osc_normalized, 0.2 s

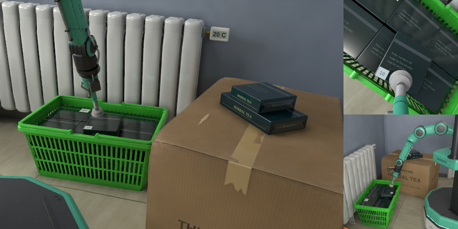R 467 399 299, 24 24 -94, 97 -4 23, 40. Camera 103 -576 758, 53 75 -40, 83 -55 7

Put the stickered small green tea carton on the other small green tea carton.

[0.035, 0.019, -0.162, 0.002, -0.014, 0.001, 1.00]
